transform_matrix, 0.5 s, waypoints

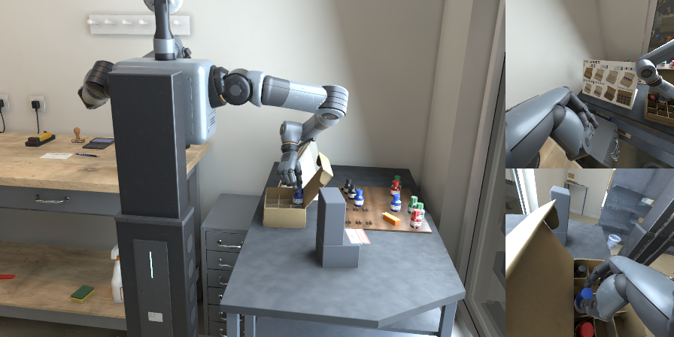R 250 -404 102, -6 -33 -94, -93 36 -7, 7, tips 16 30 123, 25 63 125, 6 45 64, -14 43 56. L 420 -18 396, -26 -19 -95, -78 62 9, 0, tips 24 -44 80, 23 -47 124, 6 -44 75, -13 -40 67. Base. Camera -1327 -502 723, 93 16 -33, 17 -99 0
right matrix: -0.362 -0.931 -0.056 0.250 -0.873 0.359 -0.329 -0.404 0.327 -0.070 -0.943 0.102; gripper: 0.007; thumb: 0.016 0.030 0.123; index: 0.025 0.063 0.125; middle: 0.006 0.045 0.064; ring: -0.014 0.043 0.056
left matrix: -0.569 -0.780 -0.261 0.420 -0.763 0.619 -0.187 -0.018 0.307 0.093 -0.947 0.396; gripper: 0.000; thumb: 0.024 -0.044 0.080; index: 0.023 -0.047 0.124; middle: 0.006 -0.044 0.075; ring: -0.013 -0.040 0.067
base: 0.000 0.000 0.000

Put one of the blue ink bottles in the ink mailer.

right matrix: -0.364 -0.930 -0.048 0.251 -0.873 0.358 -0.331 -0.401 0.325 -0.079 -0.942 0.068; gripper: 0.000; thumb: 0.017 0.030 0.123; index: 0.025 0.062 0.124; ring: -0.013 0.042 0.056
left matrix: -0.569 -0.780 -0.261 0.420 -0.763 0.619 -0.187 -0.018 0.308 0.093 -0.947 0.396; thumb: 0.023 -0.044 0.081; index: 0.023 -0.048 0.124
